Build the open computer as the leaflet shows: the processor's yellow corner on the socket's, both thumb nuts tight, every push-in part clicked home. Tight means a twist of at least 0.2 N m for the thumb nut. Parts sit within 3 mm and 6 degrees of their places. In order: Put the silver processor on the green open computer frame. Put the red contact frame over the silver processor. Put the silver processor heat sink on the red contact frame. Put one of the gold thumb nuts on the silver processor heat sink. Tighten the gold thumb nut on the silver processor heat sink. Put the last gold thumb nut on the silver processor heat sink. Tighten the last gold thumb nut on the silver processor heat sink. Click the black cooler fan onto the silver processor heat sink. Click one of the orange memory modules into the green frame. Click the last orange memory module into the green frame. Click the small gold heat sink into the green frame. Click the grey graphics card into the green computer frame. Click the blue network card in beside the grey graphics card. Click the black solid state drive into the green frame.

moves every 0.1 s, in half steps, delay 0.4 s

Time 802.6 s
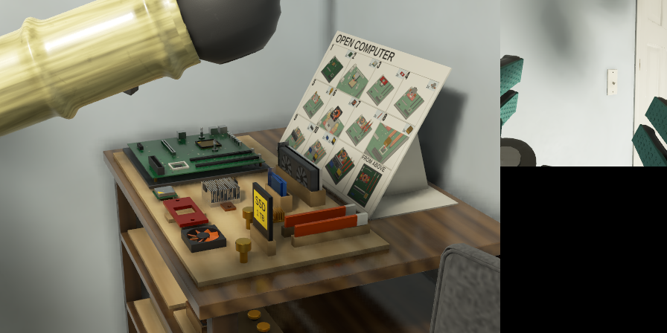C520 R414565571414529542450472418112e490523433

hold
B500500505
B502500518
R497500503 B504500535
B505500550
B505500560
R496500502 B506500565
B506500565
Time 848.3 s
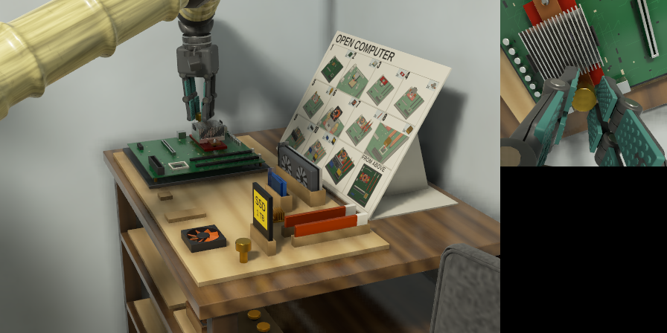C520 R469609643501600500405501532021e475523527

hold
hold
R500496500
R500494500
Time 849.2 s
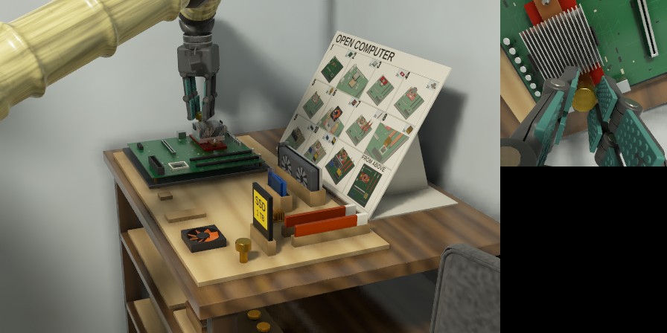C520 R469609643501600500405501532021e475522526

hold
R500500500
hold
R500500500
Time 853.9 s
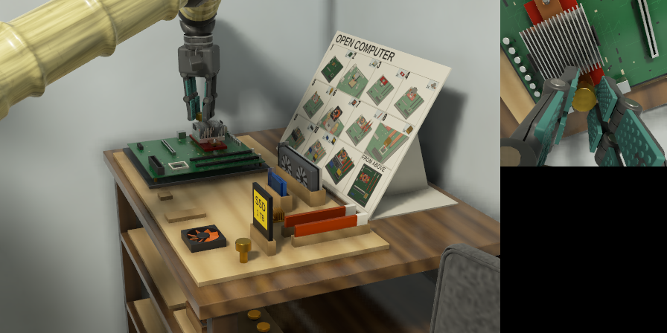C520 R469609643500600499405500531021e474522527

hold
hold
hold
hold
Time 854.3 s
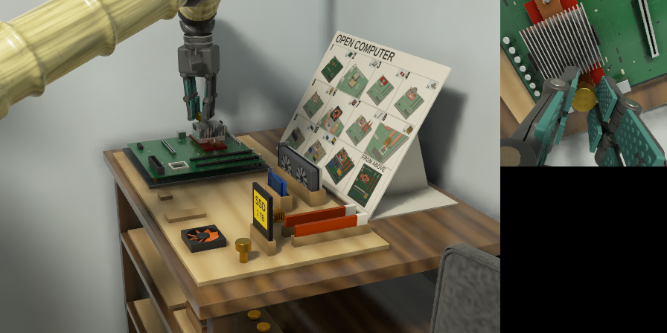C520 R469609643500600499405500531021e474522527

R499502499
R499504499
hold
hold
hold
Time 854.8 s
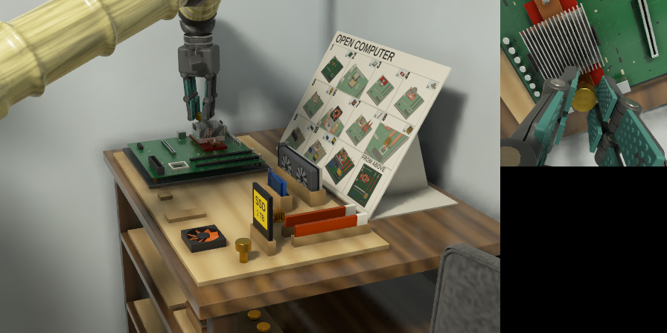C520 R469609643500600499405500531021e474522527

hold
R499504501
R500504500
hold
R500504497
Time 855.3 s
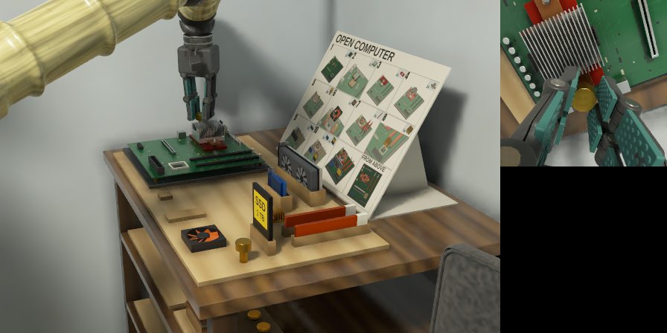C520 R469609643500600499405500531021e474522527

hold
R500506497
R497506497
R497504497
hold
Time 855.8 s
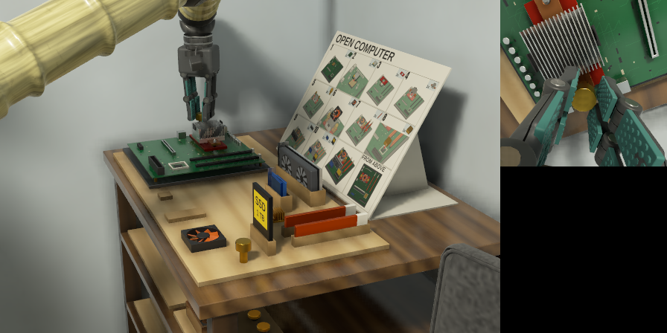C520 R469609643500600499405500531021e474522527

R497504500
R496504502
hold
R497504503
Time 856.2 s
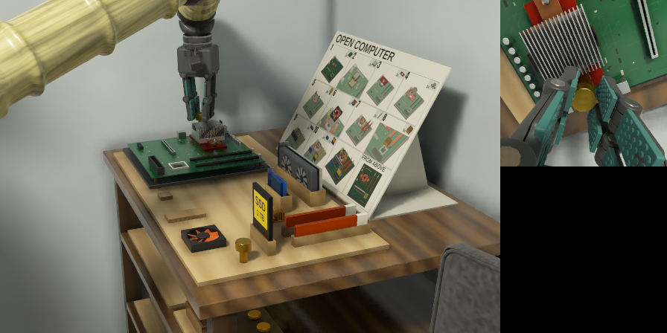C520 R469609643501600500405501531021e474522527

R499504504
hold
R497500500
R497502500
R499502501500500500500
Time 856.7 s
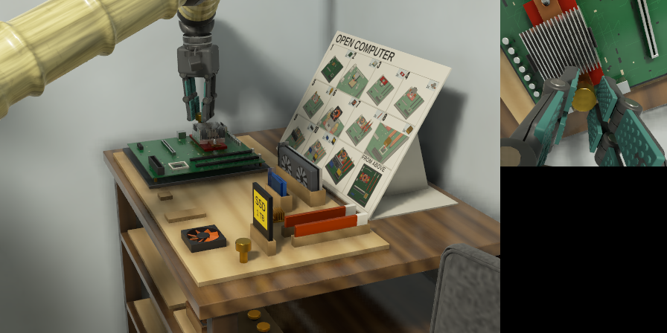C520 R469610643500600499405501531021e474522527

R499504501
hold
R499506501
R500508500499500499500
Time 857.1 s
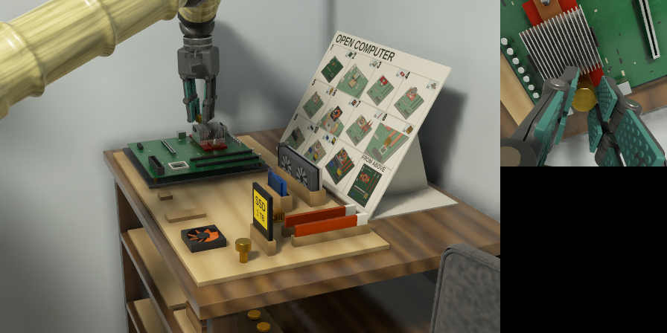C520 R469610643500600499405501531021e474522527

hold
R500506500
R500506500500500500500
hold
hold
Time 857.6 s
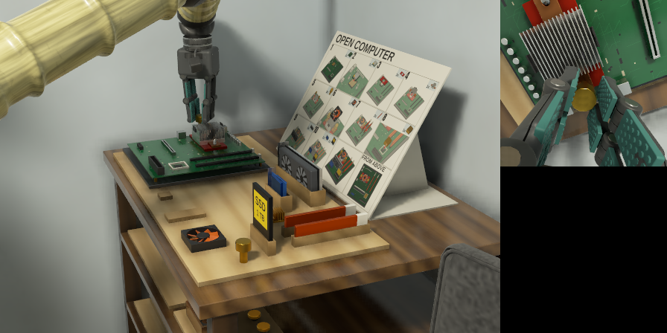C520 R469610643501600499405501531021e474522528

R499504501
R500504500
R501504499
hold
R499506499
hold
R497504500
hold
R497504503
hold
R500506503
hold
R502504504
hold
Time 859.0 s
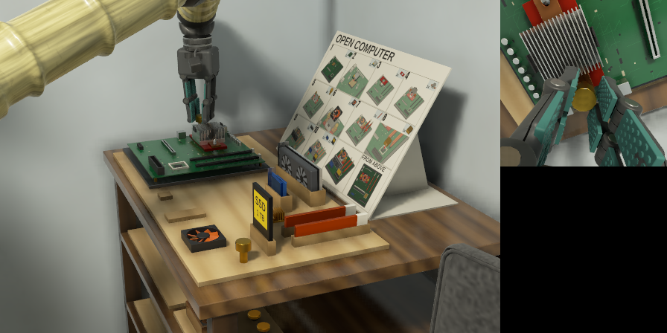C520 R469610643501600499405501531021e474522528

R503506503
R503506500
R503504497
hold
R501506496500502500500
R500506497
R500504497
R499504499
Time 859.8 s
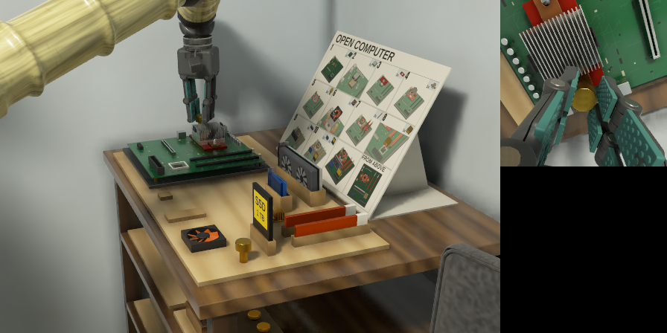C520 R469610643501600499405501531021e474522528

R500506497
R500504494
R500500500500500500500
hold
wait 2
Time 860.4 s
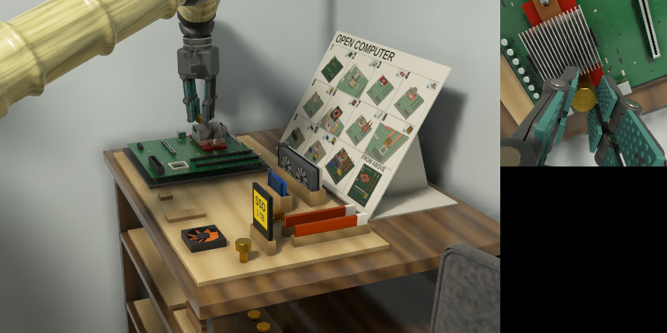C520 R469610643501600499405501532021e474522527

hold
R500500500500508500500
R500500500500546500500
R500500500500586500500
R500500500501604499500e480474506
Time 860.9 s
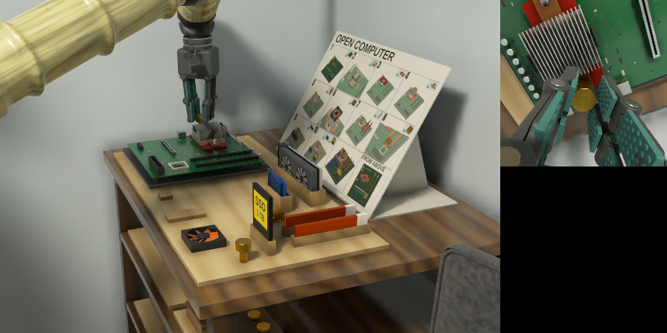C520 R469610643501600499405501532021e474522527

R500500500501606499500
R500500500501606499500
R500498500501608499500e473470511
R500498500500608497500
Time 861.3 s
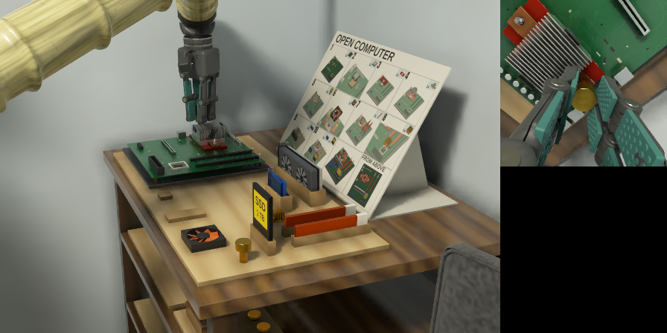C520 R469610643500600499428501569021e472519528

R500498500501608499500
R500498500501610499500
R500498500500612497500e464472515
R500498500500612497500
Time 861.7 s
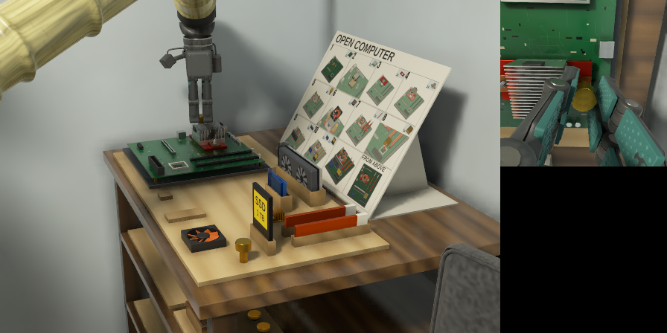C520 R469610643500600499511501599021e465512531

R500498500501612499500
R500498500500614497500
R500498500500614497500
R500498500500612497500
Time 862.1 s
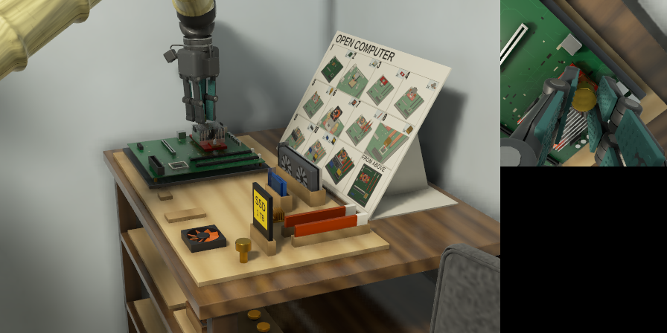C520 R469610643500600499575500566021e459507533

R501498499500612497500e451482520
R501498499500614497500
R501498499500614497500
R501498499500612497500
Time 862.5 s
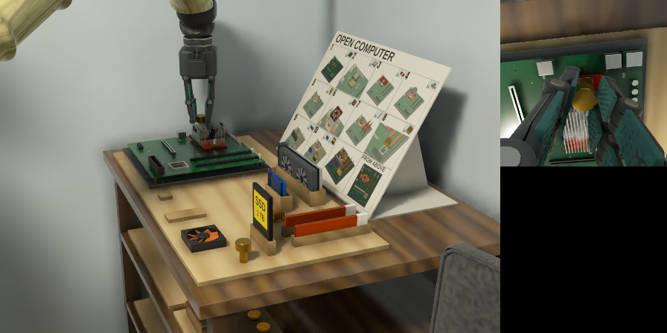C520 R469611643500600499599500487021e449501537

R501498499500612497500
R501498499500614497500
R501498499500614497500
R501496499500606497500e448498523
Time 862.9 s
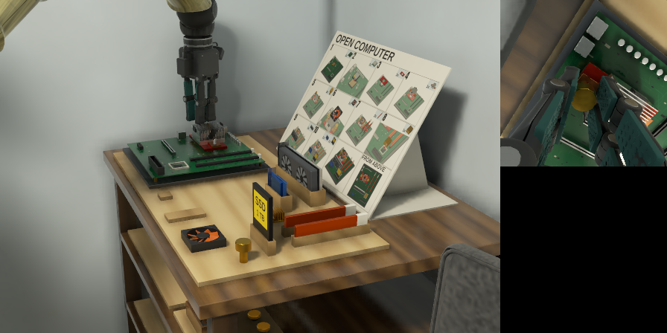C520 R469611643500600499555500416021e439498541

R501496499500594497500
R501496499500582497500e466502515
R501496499500550497500
R501496499500518497500
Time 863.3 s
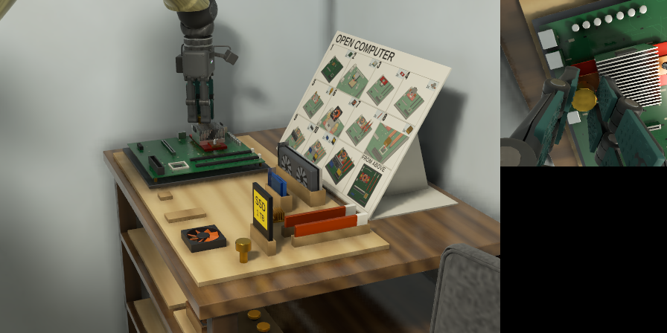C520 R469611643500600499464499407021e424496548

hold
hold
R501498499500494500510e514498494
R501500499500482500500e531498488
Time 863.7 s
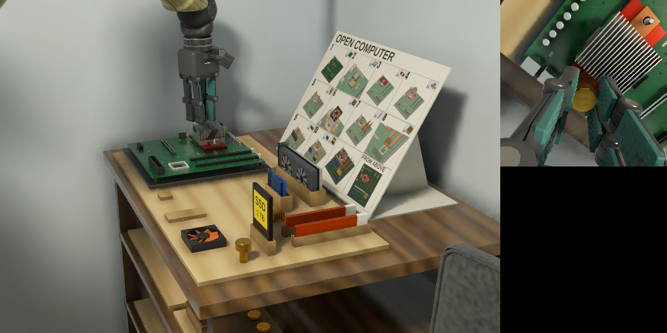C520 R469611643500600499431499428021e419497550

R501500499500450500500e546498480
R500502500499418499500
R500500500500400500500
R497500500499392501500e557504474
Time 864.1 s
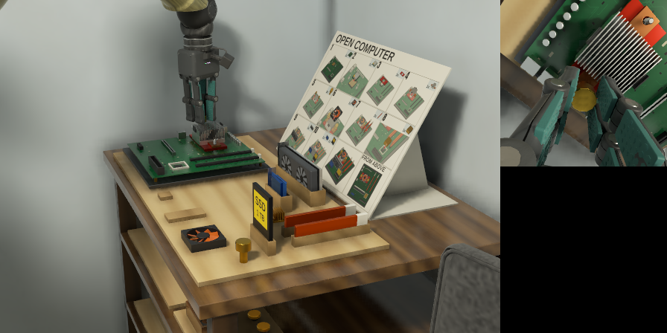C520 R469610643500600499435499424032e422496548

R500500500499388501500
R500500500500388500500
R499500501500396500500
R499500501499406501500
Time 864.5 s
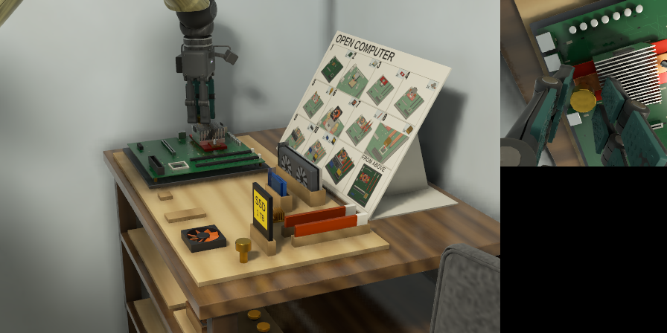C520 R469611643501600499489499401032e430496545

R500500500499410501500
R499500499500402500500
R499500499500394500500
R499500501499390501500
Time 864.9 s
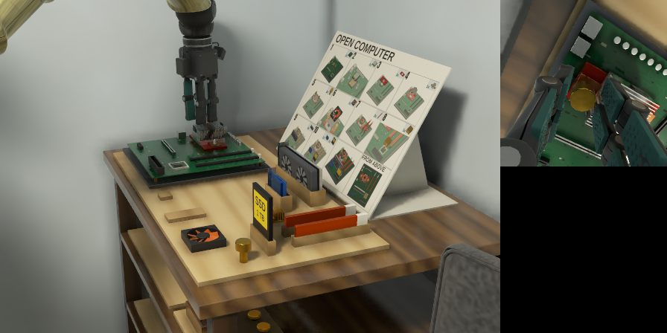C520 R469611643501600499565499424032e441498540

R500500500499388501500
R500500500499388501500
R500500500500388500500e543530483
R500500500500388500500
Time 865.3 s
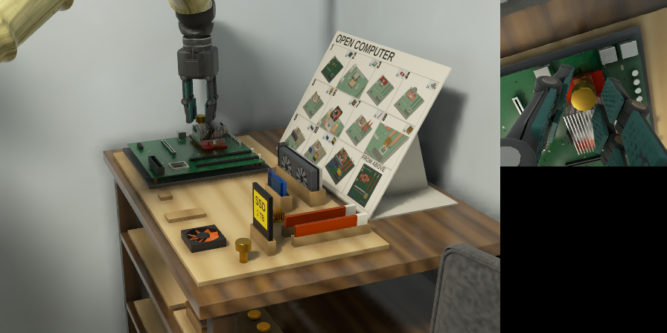C520 R469610643501600499599499490032e450502536

R499502499499388501500
R497500500499392501500
R500500500500394500500e534530488
R500500500500394500500
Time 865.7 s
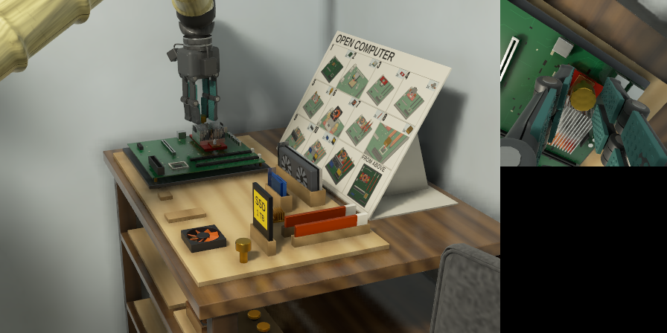C520 R469610643501600499573500568032e460507533

R500500500499392501500
R499500501499392501500e527532489
R497500500500394500500
R501500499500394500500
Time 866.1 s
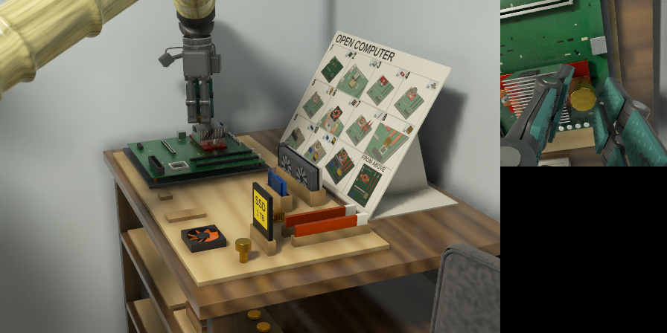C520 R469610643501600499500501600032e467514530

R499500499499394501500e529544489
R499500501499426501500e531550488
R501502499500470500500
R500500500
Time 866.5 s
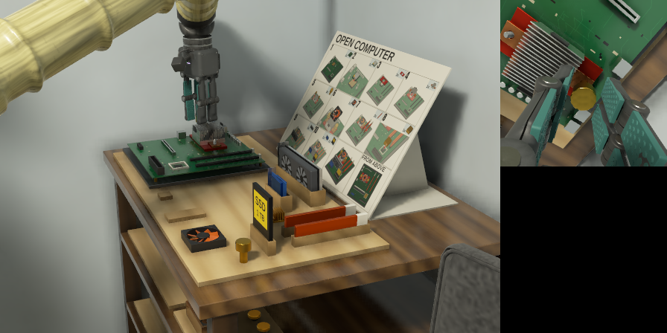C520 R469610643501600499428501569032e472520528

hold
R499500501500500500469
hold
hold
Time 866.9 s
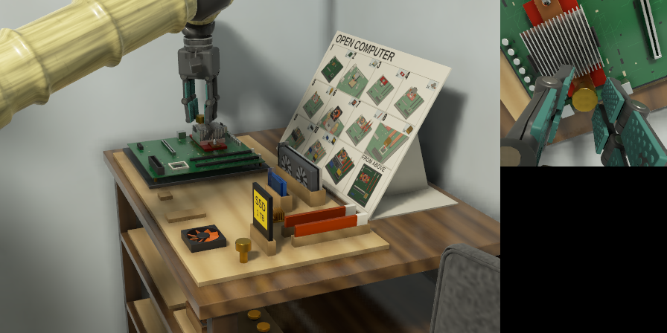C520 R469610643501600499405501531032e477527526

hold
R499498499500502500500
R499498499500532500500
R499500499500574500500e480468506
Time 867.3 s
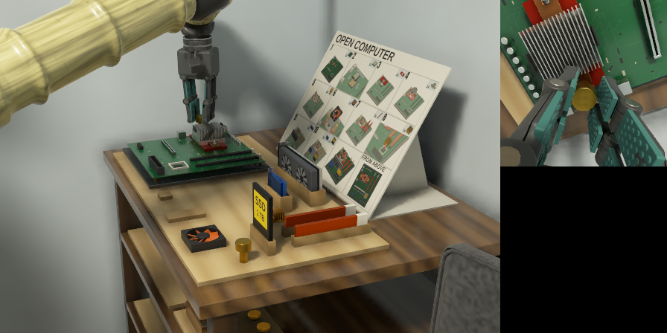C520 R469611643501600499405501531022e477527526

R499498499500598500500e471456511
R499498499501606499500
R499500499500608500500
R499500499500608500500
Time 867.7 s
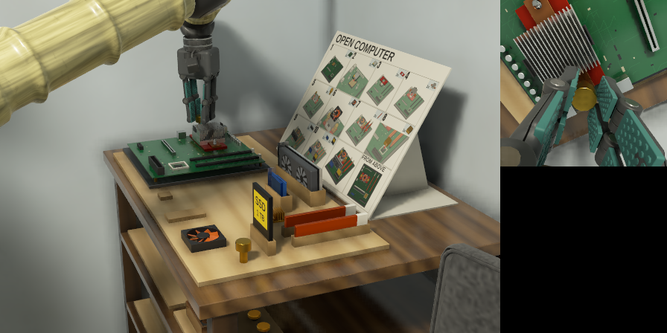C520 R469611643501600499412501547022e477526526

R499500499501608499500e475470509
R500500500500608500500
R500500500500610500500
R500500500501612499500e466470515
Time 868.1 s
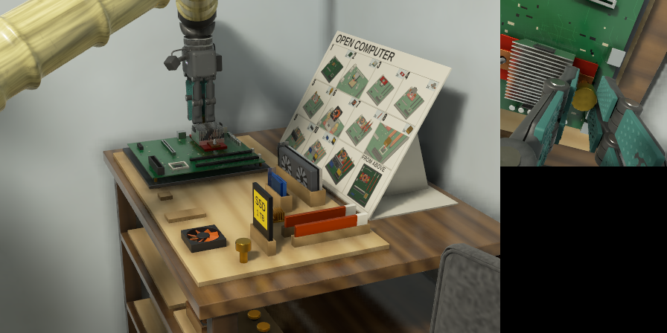C520 R469611643500600499472501596022e471518529

R500500500501614499500
R500500500501614499500
R500500500501614499500e461472515
R500500500500614500500
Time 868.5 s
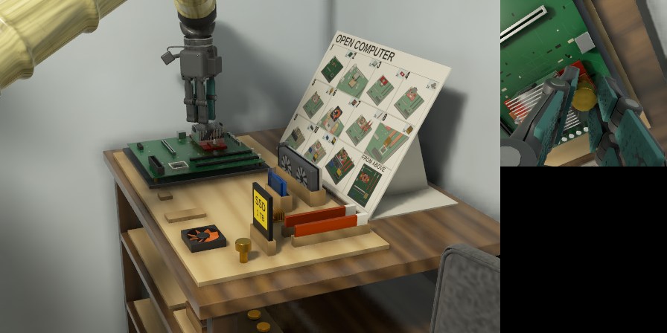C520 R469611643500600499560501580022e463510531

R500500500501614499500
R500500500500612497500
R500500500499610499500e454482520
R500500500500600500500e466488515
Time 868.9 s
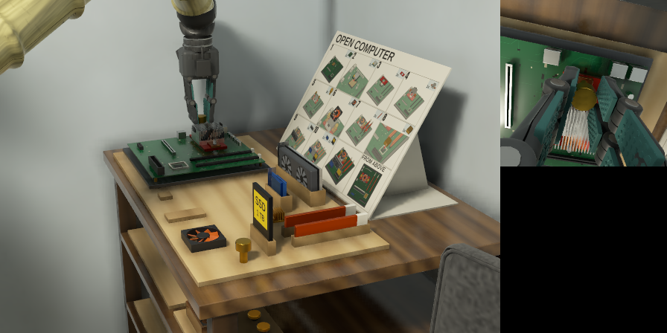C520 R469611643500600499598500517022e457505534

R501500499501590499500e473490513
R501500499500594497500
R501500499501606499500
R501500499501612499500
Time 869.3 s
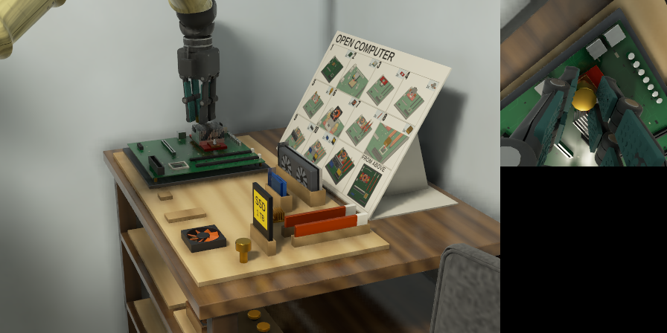C520 R469611643500600499579500438022e447500538

R501500499500612497500e444492524
R501500499499614499500
R501500499500614500500
R501500499500584497500
